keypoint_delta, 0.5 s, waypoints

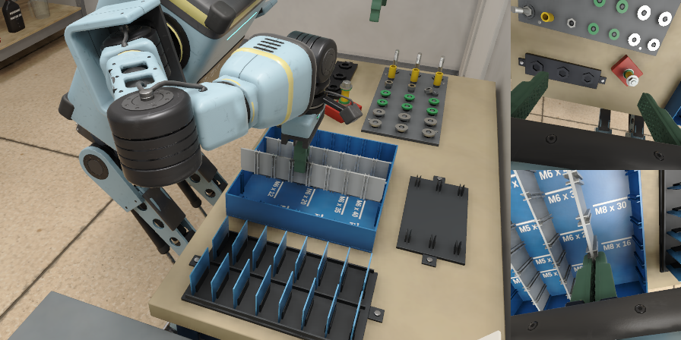R 85 524 716, 0 100 0, -35 0 -94, 2. L 295 386 1159, -1 100 0, -34 0 -94, 110. Base. Camera 631, 0 60 80, 100 0 0

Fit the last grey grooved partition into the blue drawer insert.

R500509500498499496501499504 L500500500 B500500500
